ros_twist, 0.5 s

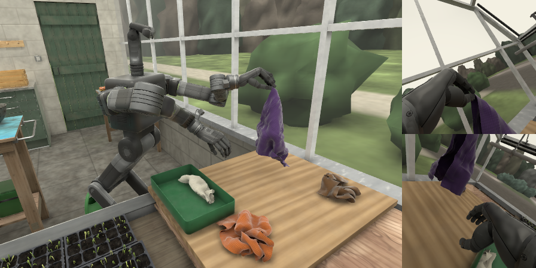R 460 -79 921, 28 18 -94, 95 -19 25, 50, tips 15 14 124, 21 79 125, 4 80 125, -13 79 122, -28 82 109. L 647 20 1199, 84 15 -52, -48 -25 -84, 0, tips 15 -41 125, 22 -53 126, 4 -52 125, -13 -47 122, -28 -49 109. Base. Camera 743 -998 1379, -35 86 -36, 93 37 -4

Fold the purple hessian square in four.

right_twist: {linear: {x: -0.003, y: 0.010, z: 0.000}, angular: {x: 0.30, y: -0.14, z: -0.37}}
right_gripper: {position: 0.050}
right_thumb: {thumb_x: 0.000, thumb_y: 0.000, thumb_z: 0.000}
right_index: {index_x: 0.000, index_y: 0.000, index_z: 0.000}
right_middle: {middle_x: 0.000, middle_y: 0.000, middle_z: 0.000}
right_ring: {ring_x: 0.000, ring_y: 0.000, ring_z: 0.000}
right_little: {little_x: 0.000, little_y: 0.000, little_z: 0.000}
left_twist: {linear: {x: -0.012, y: 0.014, z: -0.009}, angular: {x: -0.24, y: 0.19, z: 0.09}}
left_gripper: {position: 0.000}
left_thumb: {thumb_x: 0.000, thumb_y: 0.000, thumb_z: 0.000}
left_index: {index_x: 0.000, index_y: 0.000, index_z: 0.000}
left_middle: {middle_x: 0.000, middle_y: 0.000, middle_z: 0.000}
left_ring: {ring_x: 0.000, ring_y: 0.000, ring_z: 0.000}
left_little: {little_x: 0.000, little_y: 0.000, little_z: 0.000}
cmd_vel: {linear: {x: 0.000, y: 0.000}, angular: {z: 0.000}}
